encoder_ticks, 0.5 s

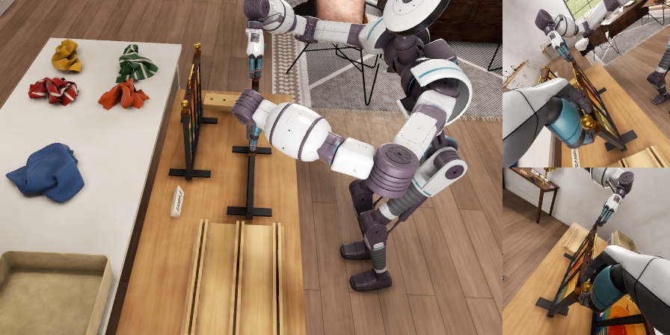R joints 82 54 -33 113 98 -89 -25, 626 -223 398, -1 -1 -100, 24 97 -1, 19, tips 22 39 153, 33 79 154, 9 78 154. L joints 126 56 -92 97 127 -74 -59, 690 216 399, 0 0 -100, 11 99 0, 37, tips 22 -29 153, 33 -86 155, 9 -86 154. Torso joints 439. Base. Camera 884 1495 1453, -11 -73 -67, -99 11 4
2982,2665,1667,3335,3160,1035,1766,19,22,39,153,33,79,154,9,78,154,3476,2686,1003,3146,3489,1208,1377,37,22,-29,153,33,-86,155,9,-86,154,439,0,0,2048

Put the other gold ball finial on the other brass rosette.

2981,2714,1636,3502,2823,1045,2421,4,24,58,147,32,70,151,9,70,151,3476,2685,1002,3145,3489,1207,1376,37,21,-29,153,33,-86,154,9,-87,154,439,0,0,2048
